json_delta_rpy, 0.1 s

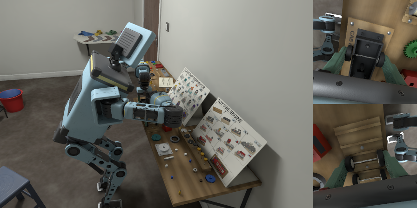R 340 -112 24, 0 0 -100, -100 0 0, 71. L 349 161 37, 0 0 -100, 100 2 0, 71. Base. Camera 33 -1229 871, 25 82 -51, 96 -27 4

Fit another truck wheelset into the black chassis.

{"right": {"grip": 0.56}, "left": {"grip": 0.78}}
